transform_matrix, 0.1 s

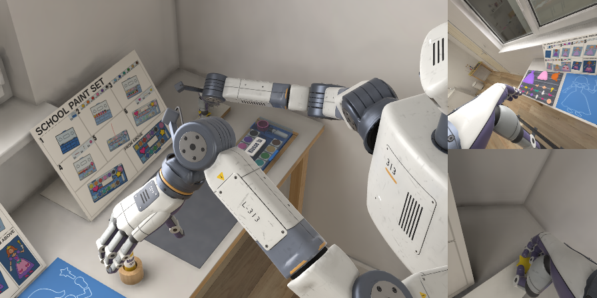R 250 -818 22, 16 -6 -99, -35 -94 0, 8, tips 18 30 107, 18 62 108, 6 44 67, -10 42 59, -21 40 54. L 625 -10 519, 0 0 -100, -100 0 0, 96, tips 15 12 123, 21 -106 124, 4 -106 125, -13 -107 122, -28 -104 102. Base. Camera 723 608 1310, -26 -67 -69, -93 37 -1
right matrix: 0.923 -0.351 0.159 0.250 -0.346 -0.936 -0.060 -0.818 0.170 0.000 -0.985 0.022; gripper: 0.008; thumb: 0.018 0.030 0.107; index: 0.018 0.062 0.108; middle: 0.006 0.044 0.067; ring: -0.010 0.042 0.059; little: -0.021 0.040 0.054
left matrix: 0.001 -1.000 0.000 0.625 -1.000 -0.001 -0.001 -0.010 0.001 0.000 -1.000 0.519; gripper: 0.096; thumb: 0.015 0.012 0.123; index: 0.021 -0.106 0.124; middle: 0.004 -0.106 0.125; ring: -0.013 -0.107 0.122; little: -0.028 -0.104 0.102
base: 0.000 0.000 0.000

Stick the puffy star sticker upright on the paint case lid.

right matrix: 0.967 -0.192 0.167 0.230 -0.189 -0.981 -0.033 -0.799 0.171 0.001 -0.985 0.024; gripper: 0.000; thumb: 0.017 0.032 0.105; index: 0.019 0.057 0.106; ring: -0.010 0.042 0.058
left matrix: 0.001 -1.000 -0.001 0.625 -1.000 -0.001 0.000 -0.010 0.000 0.001 -1.000 0.518
